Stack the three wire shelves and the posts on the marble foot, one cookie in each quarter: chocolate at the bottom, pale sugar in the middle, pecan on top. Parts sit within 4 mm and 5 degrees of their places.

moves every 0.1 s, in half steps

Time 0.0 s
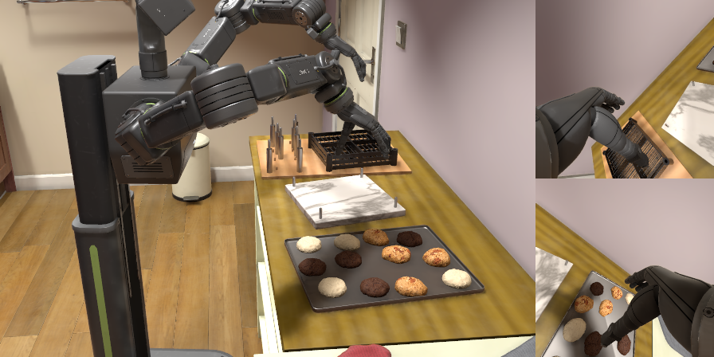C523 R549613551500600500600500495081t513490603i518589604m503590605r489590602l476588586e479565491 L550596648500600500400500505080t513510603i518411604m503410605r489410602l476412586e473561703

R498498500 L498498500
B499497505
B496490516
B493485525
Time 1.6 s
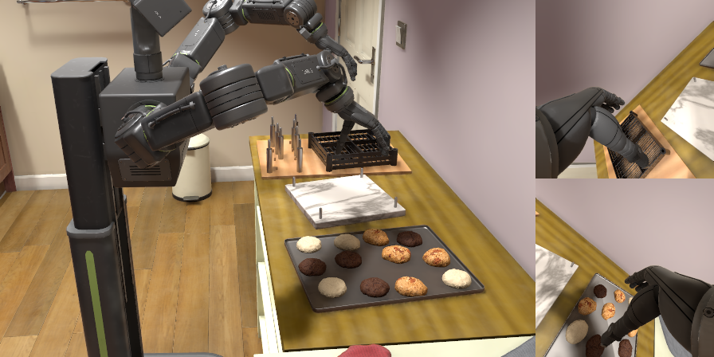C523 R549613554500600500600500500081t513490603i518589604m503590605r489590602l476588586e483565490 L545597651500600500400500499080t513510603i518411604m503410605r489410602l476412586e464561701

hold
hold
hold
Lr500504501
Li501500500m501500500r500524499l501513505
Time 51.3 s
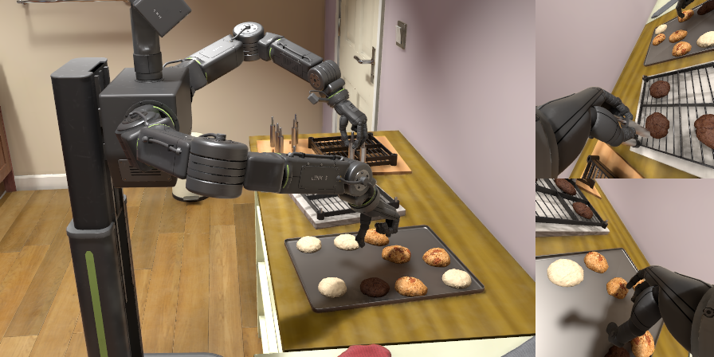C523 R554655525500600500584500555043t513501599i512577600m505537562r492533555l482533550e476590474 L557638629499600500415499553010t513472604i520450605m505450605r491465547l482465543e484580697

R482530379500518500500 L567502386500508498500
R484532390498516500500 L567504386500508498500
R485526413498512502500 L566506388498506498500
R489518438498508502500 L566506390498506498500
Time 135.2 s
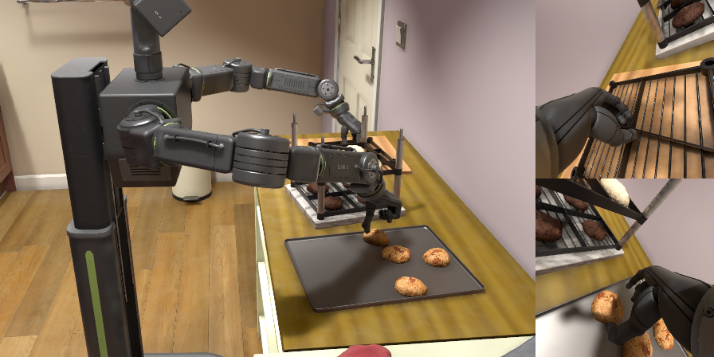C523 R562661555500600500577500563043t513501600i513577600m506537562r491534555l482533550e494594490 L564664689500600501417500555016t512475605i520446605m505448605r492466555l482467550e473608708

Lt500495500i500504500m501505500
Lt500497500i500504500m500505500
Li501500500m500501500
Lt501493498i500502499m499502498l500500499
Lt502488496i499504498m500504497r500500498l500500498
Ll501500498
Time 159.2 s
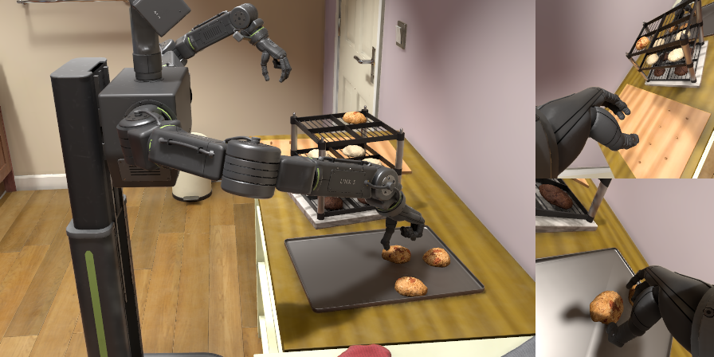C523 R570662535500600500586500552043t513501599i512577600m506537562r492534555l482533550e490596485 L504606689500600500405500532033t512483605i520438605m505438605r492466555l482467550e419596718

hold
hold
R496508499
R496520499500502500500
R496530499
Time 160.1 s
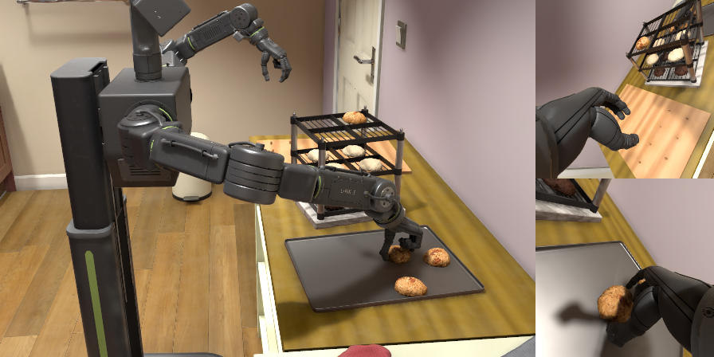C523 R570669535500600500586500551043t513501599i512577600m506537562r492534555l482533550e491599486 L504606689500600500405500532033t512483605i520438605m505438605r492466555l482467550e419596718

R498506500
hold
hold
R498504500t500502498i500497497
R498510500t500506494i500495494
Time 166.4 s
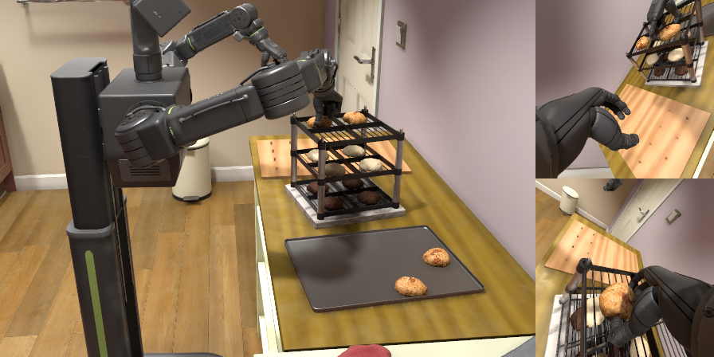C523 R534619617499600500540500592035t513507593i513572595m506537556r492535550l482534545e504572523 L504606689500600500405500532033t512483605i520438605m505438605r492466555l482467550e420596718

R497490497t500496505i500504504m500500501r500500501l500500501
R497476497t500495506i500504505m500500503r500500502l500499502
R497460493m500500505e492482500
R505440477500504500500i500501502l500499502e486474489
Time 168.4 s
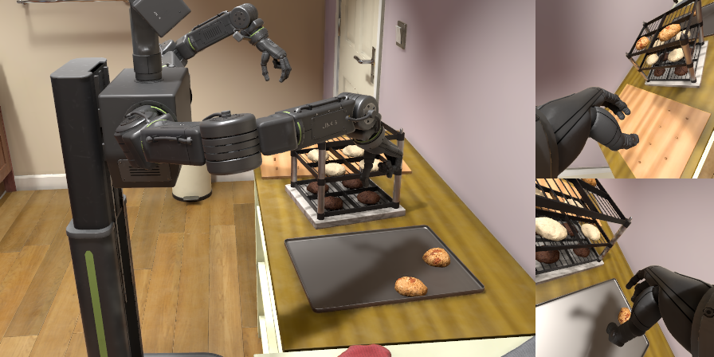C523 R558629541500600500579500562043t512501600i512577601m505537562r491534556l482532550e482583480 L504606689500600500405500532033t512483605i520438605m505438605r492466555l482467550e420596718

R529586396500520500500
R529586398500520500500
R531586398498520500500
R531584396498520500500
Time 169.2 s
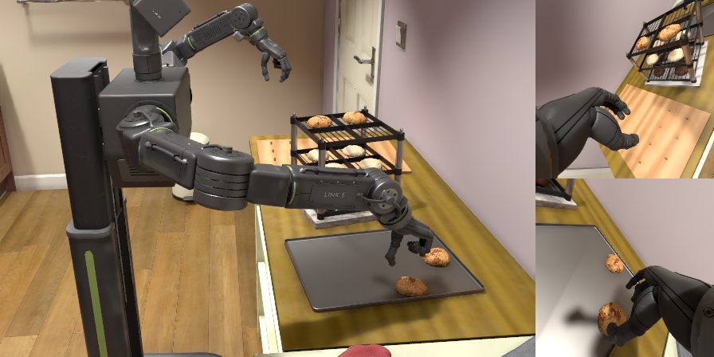C523 R569657507500600500590500543043t512501600i512577601m505537562r491534556l482532550e479596475 L504605688500600500405500532033t512483605i520438605m505438605r492466555l482467550e420596718

R514542448500510500500
R507522471
R503510486
R501502496498502498500
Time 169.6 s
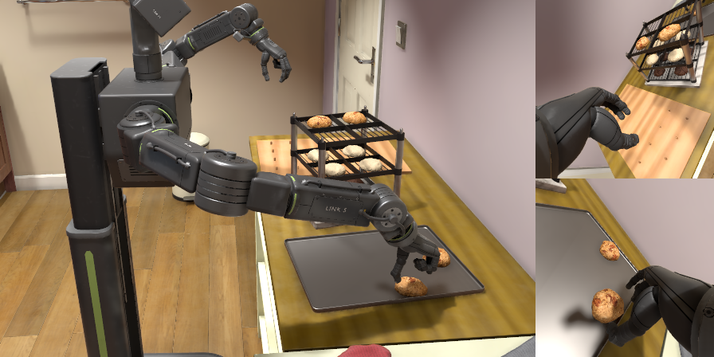C523 R570662502500600500592500540043t512501600i512577601m505537562r491534556l482532550e479599475 L504606688500600500405500532033t512483605i520438605m505438605r492466555l482467550e419596718

hold
hold
R498498500500500500500
R496502499500502500500
R496506499500506500500
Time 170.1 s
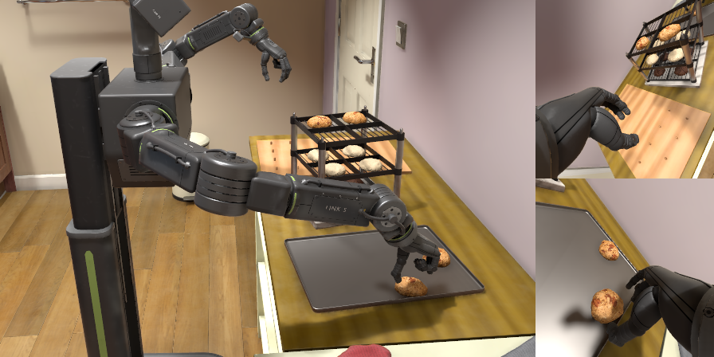C523 R570662502500600500592500539043t512501600i512577601m505537562r491534556l482532550e479599475 L504606688500600500405500532033t512483605i520438605m505438605r492466555l482467550e420596718

R496518501500510500500
R496528501502512500500
R496534501502510500500
R496534499
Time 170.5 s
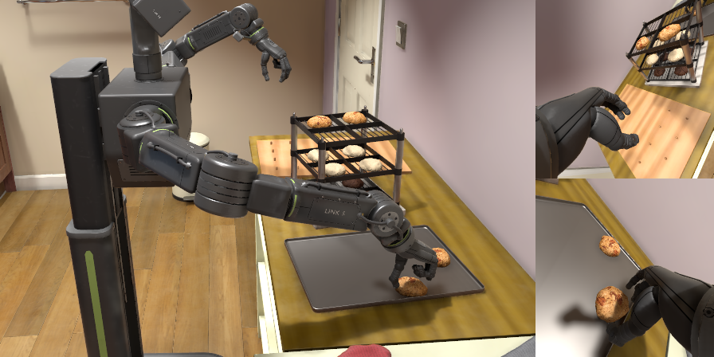C523 R570666502500600500594500534043t512501600i512577601m505537562r491534556l482532550e480600476 L504606688500600500405500532033t512483605i520438605m505438605r492466555l482467550e420596718

R498526500
hold
hold
hold
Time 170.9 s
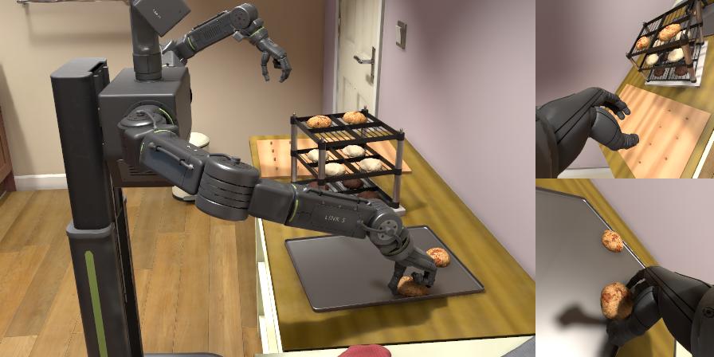C523 R570669502500600500595500533043t512501600i512577601m505537562r491534556l482532550e480601476 L504606688500600500405500532033t512483605i520438605m505438605r492466555l482467550e420596718

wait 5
R498504502t500505494i500496494
R498508502
R498510500t500505494i500496494
R498508500t500504495i500496495
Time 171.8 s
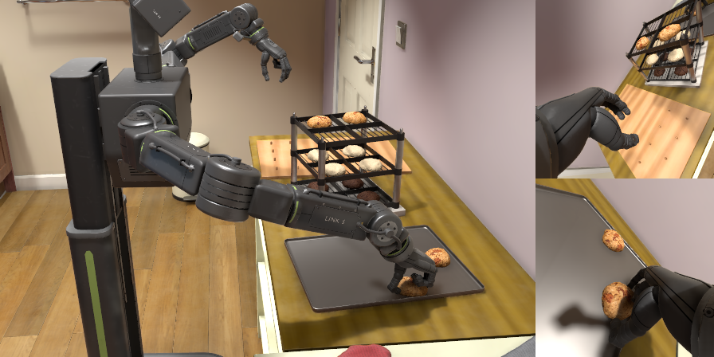C523 R570670502500600500595500533035t512506594i513572594m505537562r491534556l482532550e480601476 L504605688500600500405500532033t512483605i520438605m505438605r492466555l482467550e420596718

R498506500i500495497
Rt500499502i501495498
Rt500503500i501498501m500500501
R498502500t500506499i501496500m500500499r500500498l501501499
R498498500t500507498m500500497l501500498
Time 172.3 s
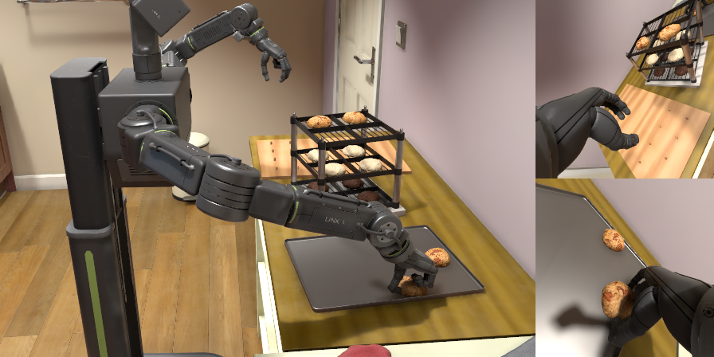C523 R570671502500600500595500532033t513508592i513570592m505537561r491534555l482533549e481602476 L504606689500600500405500532033t512483605i520438605m505438605r492466555l482467550e420596718

R498492502r500500497
R497478505i500494500m500500497l500500498
R497460514500498500500t500506499i500493499m500500497r500500498l500500498
R497438532500494500500t500507499r500500498e500466502
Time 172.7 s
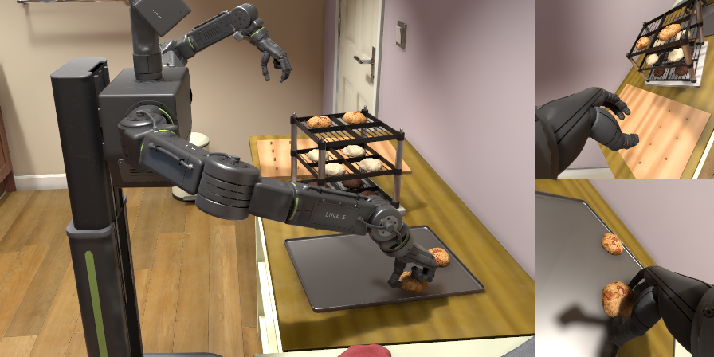C523 R570667504500600500594500533032t513509592i512570593m505537557r492534552l482533546e480600476 L504606688500600500405500532033t512483605i520438605m505438605r492466555l482467550e420596718

R494420554500492500500i501493499m500500497r500500498l501501498e505458505
R493412578500488500500e510456510
R491410594500486500500t500506499m500500498r500500498l500501498e517462516
R491412603500486500500
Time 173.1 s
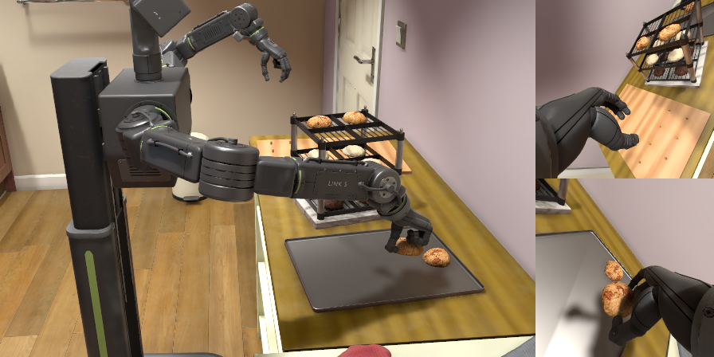C523 R569652517500600500592500539032t513509592i513570593m505537554r492534550l482534544e481593477 L504606688500600500405500532033t512483605i520438605m505438605r492466555l482467550e420596718

R493414605500486500500m500501498r500501498
R493414605500484500500
R491414607500484500500
R491414607500484500500e532456542
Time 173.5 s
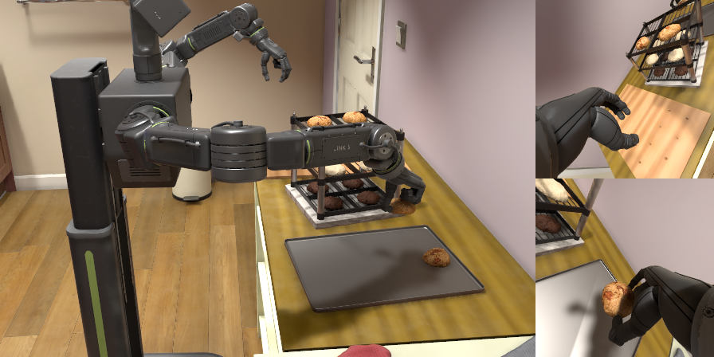C523 R568638535500600500588500547032t513509592i513571593m505538552r492534548l482534544e485587482 L504606688500600500405500532033t512483605i520438605m505438605r492466555l482467550e420596718

R491414607500484500500r500501499l500501499e533454546
R493414607500484500500e533454553
R493416605500484500500e534458557
R491416605502484500500e534458561
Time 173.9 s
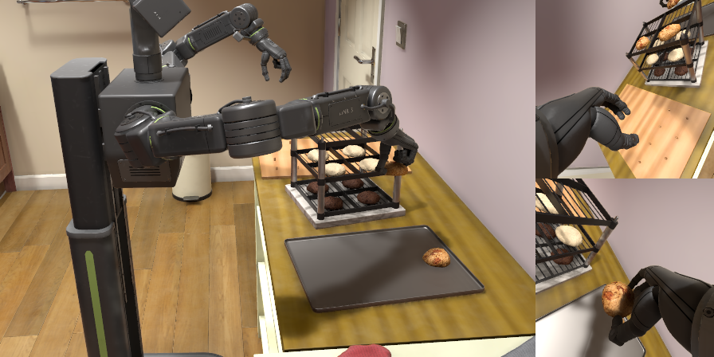C523 R567624553500600499583500555032t513509592i513571593m505538552r492535548l482535543e491580490 L504606689500600500405500532033t512483605i520438605m505438605r492466555l482467550e420596718

R491416607502484500500
R490426610502484500500
R490438619500484500500
R491458625500482500500
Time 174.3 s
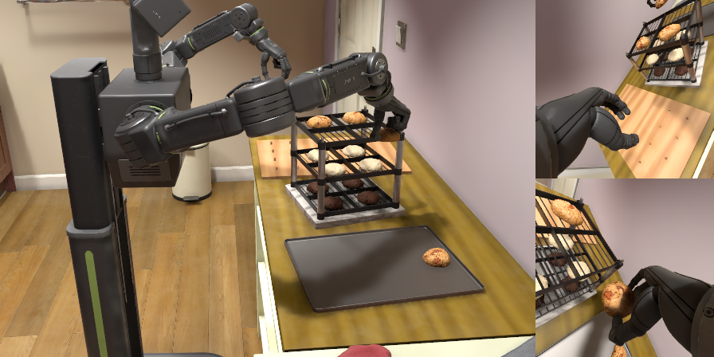C523 R566612572500600499578501563032t513509592i513571593m505538552r492535548l482535543e496573502 L504606689500600500405500532033t512483605i520438605m505438605r492466555l482467550e420596718

R490478629500482500500e535486590
R491500625500482498500e534496587
R491514613500482498500e529502582
R491520588502486498500
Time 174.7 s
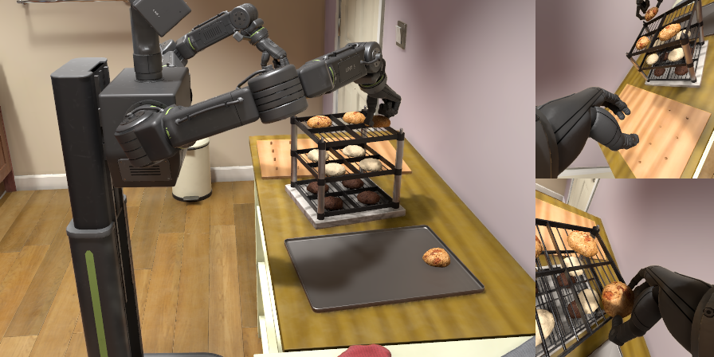C523 R565612593500600499571501571032t513509592i513571593m505538552r492535548l482535543e502572517 L504606689500600500405500532033t512483605i520438605m505438605r492466555l482467550e420596718

R492516562502490498500
R495510534
hold
R497500503
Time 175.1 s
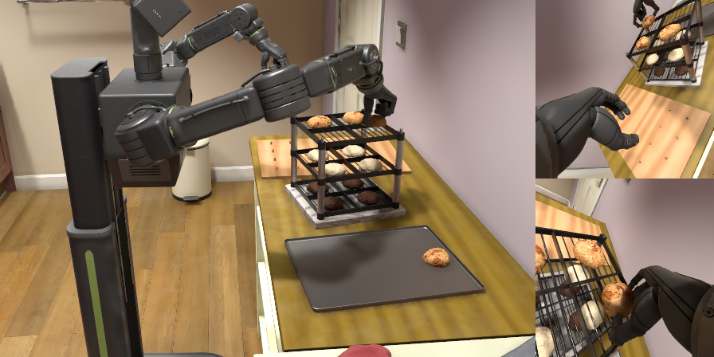C523 R565614600500600500568500573032t513509592i513571593m505538552r492535548l482535543e504573522 L504606689500600500405500532033t512483605i520438605m505438605r492466555l482467550e420596718

hold
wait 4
R497498495
hold
hold
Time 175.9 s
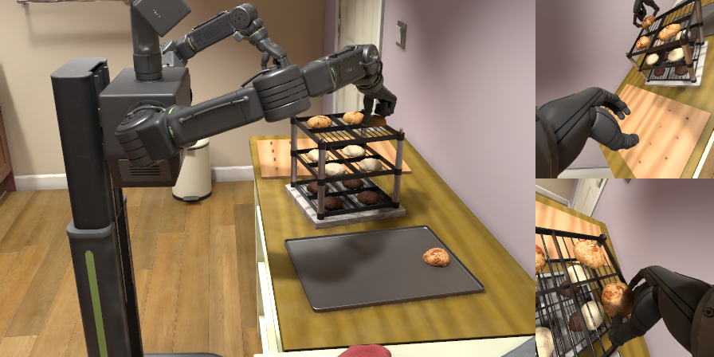C523 R564614600500600500568500573032t513509592i513571593m505538552r492535548l482535543e504573522 L504606689500600500405500532033t512483605i520438605m505438605r492466555l482467550e420596718

hold
R497510495
R495524495
R495532495
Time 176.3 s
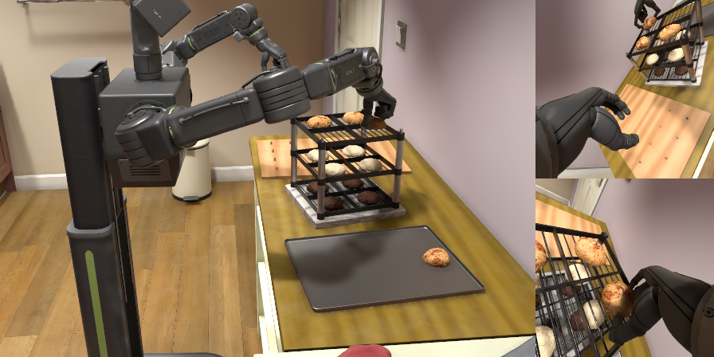C523 R564616599500600500568500573032t513509592i513571593m505538552r492535548l482535543e504574522 L504606689500600500405500532033t512483605i520438605m505438605r492466555l482467550e420596718

R497530497
R497520497
hold
hold
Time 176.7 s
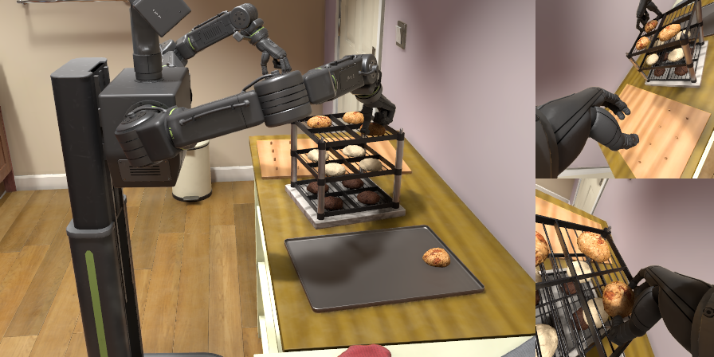C523 R564619599501600500568500573032t513509592i512571593m505538552r492535548l482535543e505575521 L504606689500600500405500532033t512483605i520438605m505438605r492466555l482467550e420596718

hold
R498502498
hold
R498500498t500503500i501496499
R498496498t500501500i500500501
R498494498t500499501i500501501
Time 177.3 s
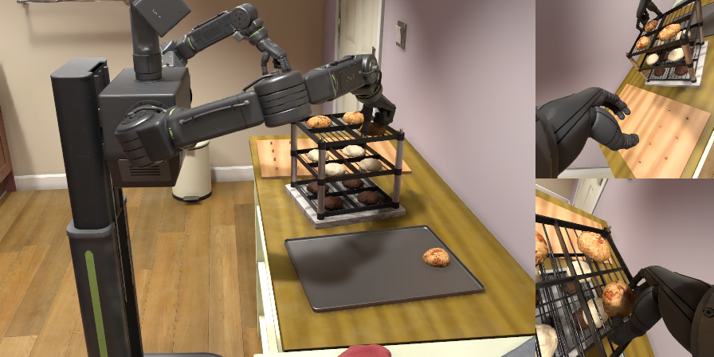C523 R564619599500600500568500573033t513509592i513571593m505538552r492535548l482535543e505575521 L504606689500600500405500532033t512483605i520438605m505438605r492466555l482467550e420596718

R497492497t501498502i500502503
R497490497t501497503i500502503
R497490497t500496505i500504505m500500502r500500501l500500501
R498482498t499495506i500504505m500499505r500500503l500499503
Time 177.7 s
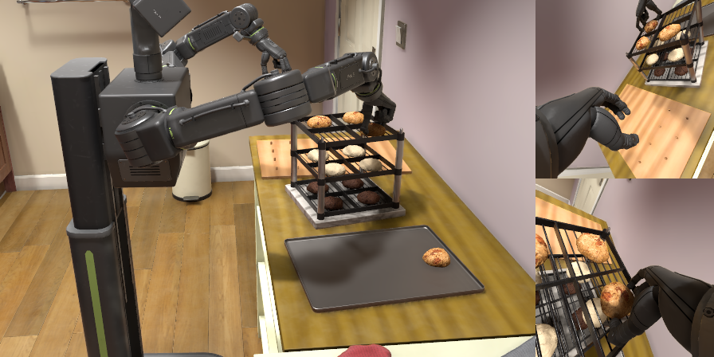C523 R564618599500600500568500573039t513505596i512575598m505538553r492535548l482535543e505575521 L504606689500600500405500532033t512483605i520438605m505438605r492466555l482467550e420596718

R498468500t499496504r500499503
R501450488500506500500m500500505r500498504l501498504e492476506
R507434469500514500500m500500505r500498503l500500503e486464499
R516440446500526500500t500499500r500499503
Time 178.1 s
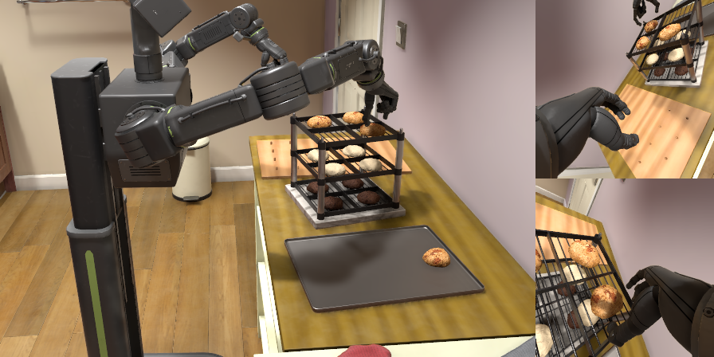C523 R565609597500600500572500570042t513502599i513577600m505537560r492533553l482533548e503571521 L504606689500600500405500532033t512483605i520438605m505438605r492466555l482467550e420596718

R522464427500536500500m500500503l500500501
R529498414500544500500r500501502l501499502
R533524407500548500500m500500501
R534548405500548500500
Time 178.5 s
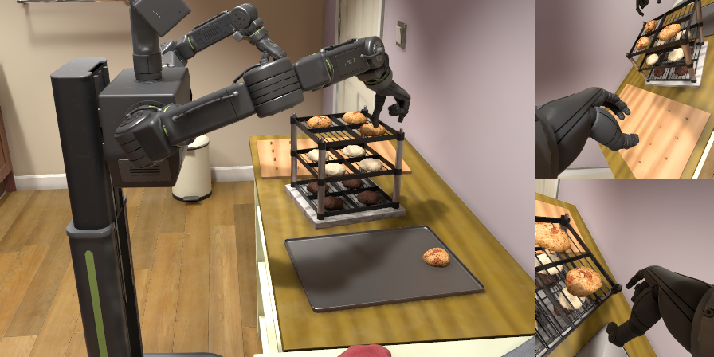C523 R570609583500600500587500550043t513501599i513577600m505537562r492534555l482533550e500569516 L504606689500600500405500532033t512483605i520438605m505438605r492466555l482467550e420596718

R533566407500548500500r500500501e493510466
R531582407500548500500e496516470
R531590407500548500500e499520475
R531594407500548500500
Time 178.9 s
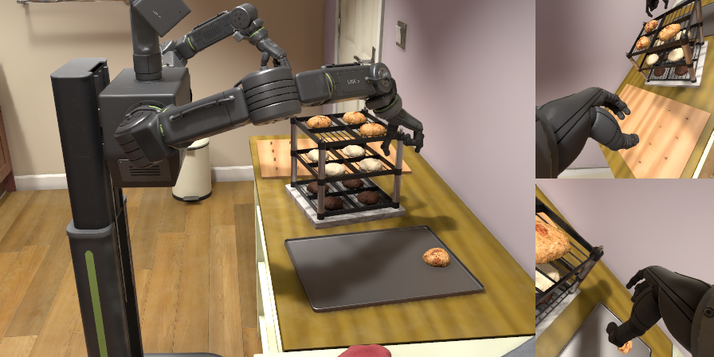C523 R576623567499600500597500523043t513501599i513577600m505537562r492534556l482533550e499571510 L504606689500600500405500532033t512483605i520438605m505438605r492466555l482467550e420596718

R531594407500548500500
R531594407498548500500
R531594407498548500500
R531594407498548500500e513540499
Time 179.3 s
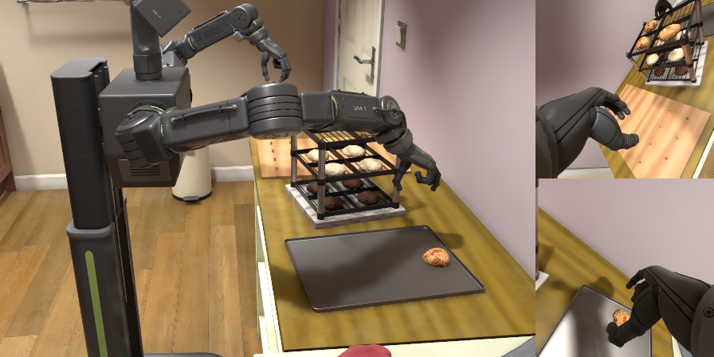C523 R582639552499600500600501495043t513501599i513577600m505537562r492534556l482533550e500577507 L504606689500600500405500532033t512483605i520438605m505438605r492466555l482467550e420596718

R531594407500548500500e513552497
R531592408500546500500e516562500
R530588412498544500500e516566503
R525576426498538498500e516556510
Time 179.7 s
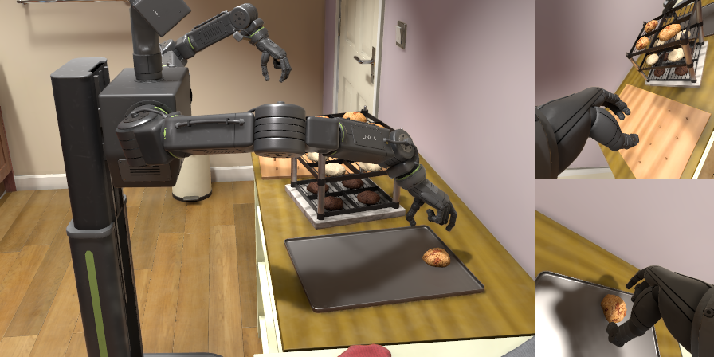C523 R588655537499600501595501469043t513501599i513577600m505537562r492534556l482533550e503586506 L504606689500600500405500532033t512483605i520438605m505438605r492466555l482467550e419596718

R519558443498530498500
R510536463500520498500
R504518480
hold
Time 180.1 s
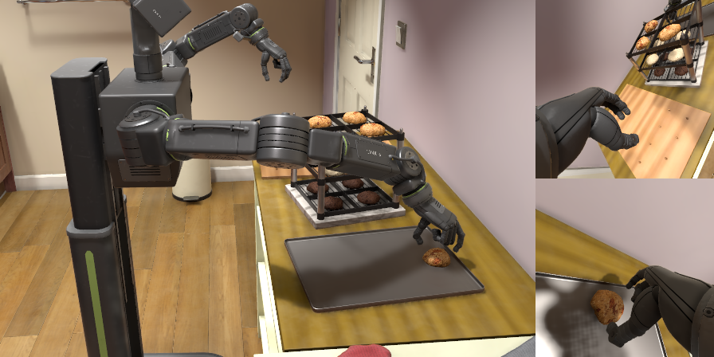C523 R590661531499600501591501458043t513501599i513577600m505537562r492534556l482533550e504592507 L504606689500600500405500532033t512483605i520438605m505438605r492466555l482467550e419596718

hold
hold
R500508500498500500500
R500518500
R500528502
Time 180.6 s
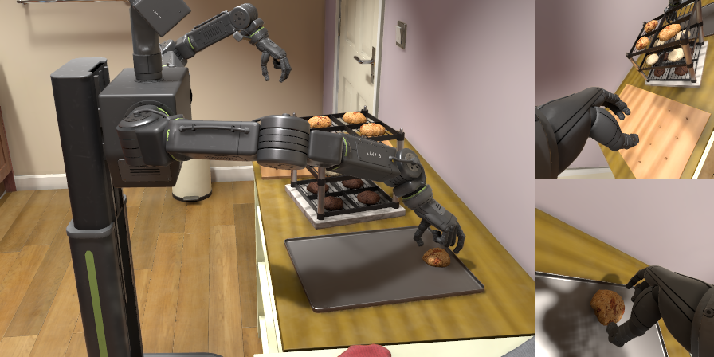C523 R590663531500600500591500458043t513501599i513577600m505537562r492534556l482533550e505593508 L504606689500600500405500532033t512483605i520438605m505438605r492466555l482467550e419596718

R498534502
R498532500
R498526498
R498516498
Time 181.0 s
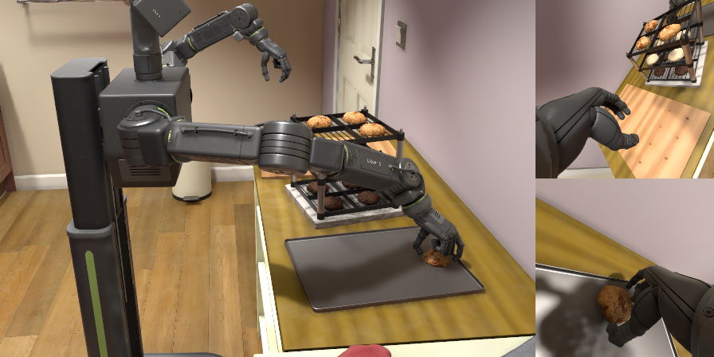C523 R590668531499600500591500458043t513501599i513577600m505537562r492534556l482533550e505596509 L504606689500600500405500532033t512483605i520438605m505438605r492466555l482467550e419596718

hold
hold
R496500499
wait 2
R498504498t500505495i500495494
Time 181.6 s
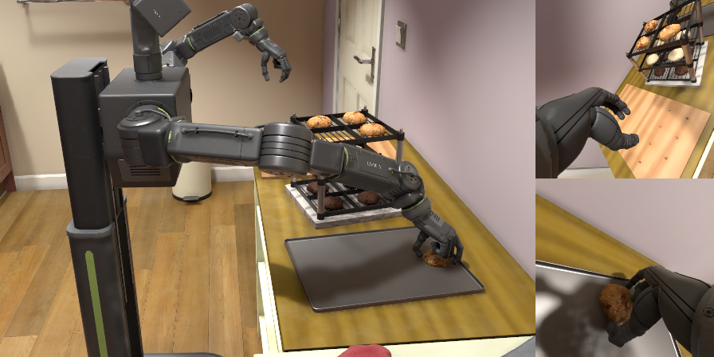C523 R590669531500600500591500458043t513501599i513577600m505537562r492534556l482533550e505597509 L504606689500600500405500532033t512483605i520438605m505438605r492466555l482467550e419596718

R498510498t500505494
R498512500t500505494i500496494
R498510500t500504495i500496495
Rt500501500i500495497
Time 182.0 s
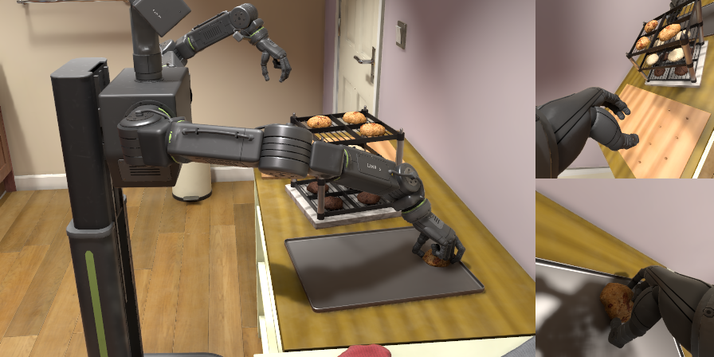C523 R590671531500600500591500458034t513507593i513571593m505537561r492534556l482533550e506598510 L504606689500600500405500532033t512483605i520438605m505438605r492466555l482467550e419596718

Rt500502499i500499500
R498502498t500505499i501497501m500499500r500500499l500500499
Rt500507499i501496501m500500498r500500497l500500498
R498498498t500506499
R497490497m500500497l500500498
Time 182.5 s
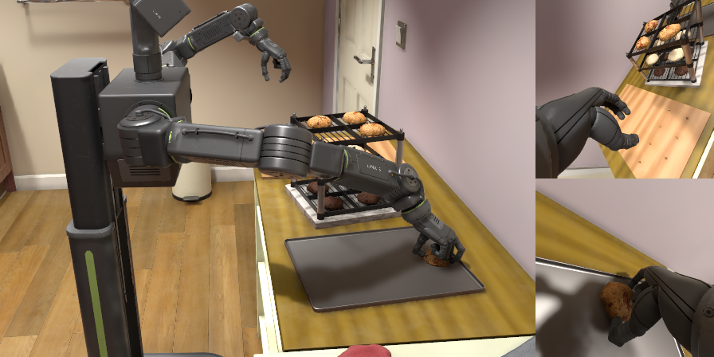C523 R590671531500600500591500458032t513509592i513571593m505537559r492534553l482533548e506598510 L504606689500600500405500532033t512483605i520438605m505438605r492466555l482467550e420596718

R494476501i500495500m500500497r500500498l500500498
R490460506500496500500i500494499r500500498
R479438522500488500500t500506499i501493499m500500497r500500498l501501498
R467418538500480500500
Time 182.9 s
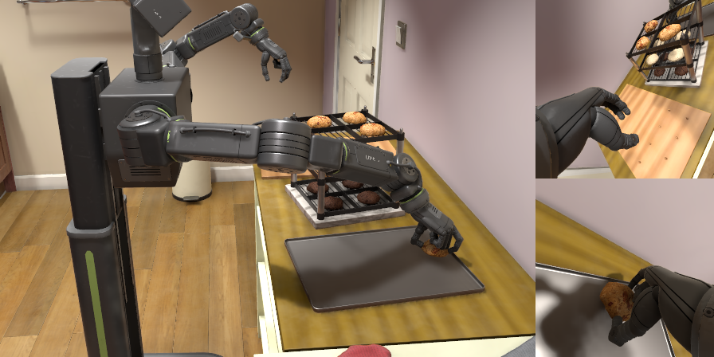C523 R588664533500600500592500461032t513509592i513571593m505537556r492534551l482533546e505594508 L504606689500600500405500532033t512483605i520438605m505438605r492466555l482467550e419596718

R454406551500472500500m500500498r500500498l500501498
R443402563500466500500
R438402568500462500500t500506499m500501498r500501498l500500498e473438474
R435402572500460500500e474440480
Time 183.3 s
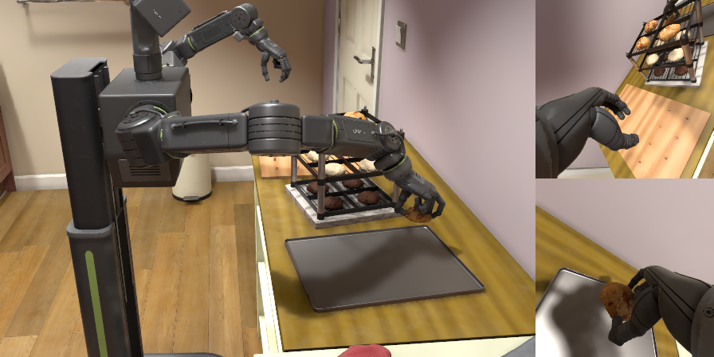C523 R580648544501600499598499480032t513509592i513571593m505537554r492534549l482534544e500585502 L504606689500600500405500532033t512483605i520438605m505438605r492466555l482467550e419596718

R436404574500460500500e474444486
R434404575502460502500r499501499l500501499e477450491
R434404575502460502500e480454496
R434404573502460502500e480456498
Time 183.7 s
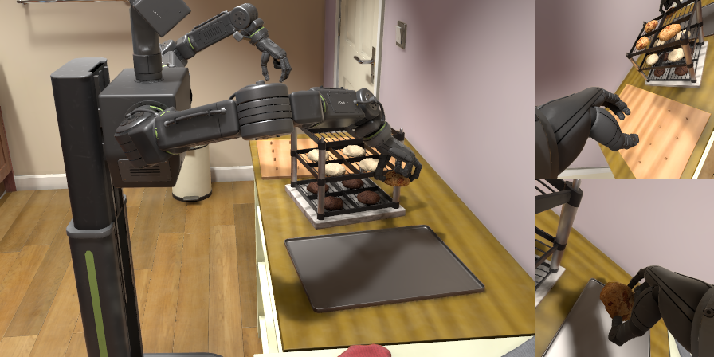C523 R569632557501600499600499503032t513509592i513571593m505538553r491535548l482535543e496575500 L504606689500600500405500532033t512483605i520438605m505438605r492466555l482467550e420596718

R434404573502460500500e483458502
R434404575502460500500r500501499e484460507
R431412579500458500500e487462511
R428424582500456502500
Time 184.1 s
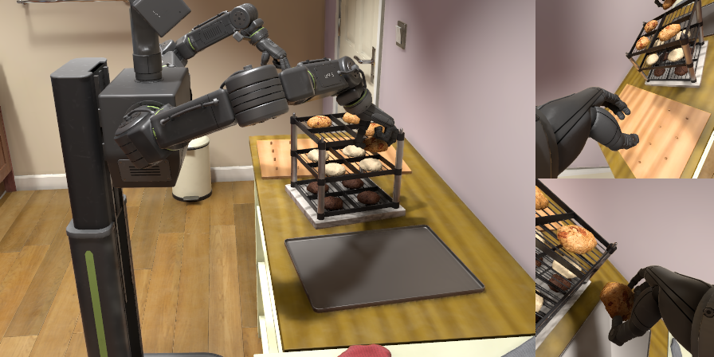C523 R558616570501600500597499526032t513509592i513571593m505538553r491536547l482535543e493568500 L504606689500600500405500532033t512483605i520438605m505438605r492466555l482467550e420596718

R426444586500454502500
R425466588502452502500
R428490584502454500500
R431508579502458500500
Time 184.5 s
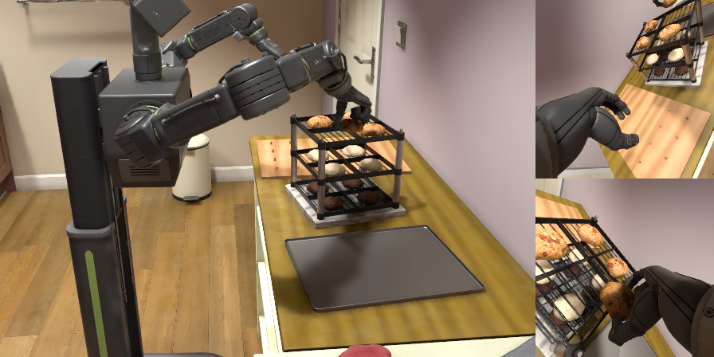C523 R546611584501600499586500551032t513509592i513571593m505538553r491536547l482535543e493565503 L504606689500600500405500532033t512483605i520438605m505438605r492466555l482467550e420596718

R445516564502466500500e512500521
R459514544502474500500
R476508523
R488504510
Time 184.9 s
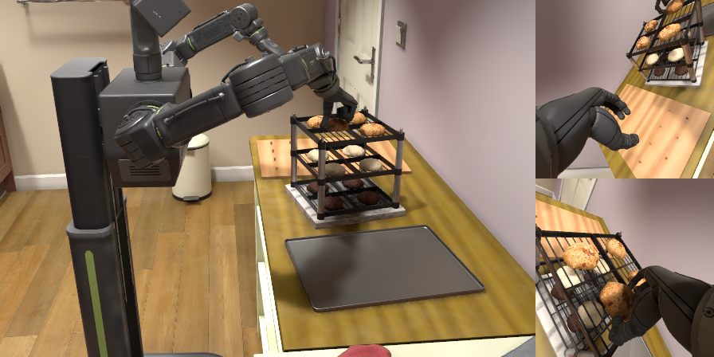C523 R540613592501600500578499562032t513509592i513571593m505538553r491536547l482535543e495565506 L504606689500600500405500532033t512483605i520438605m505438605r492466555l482467550e420596718

hold
hold
hold
R497512495
R497524493
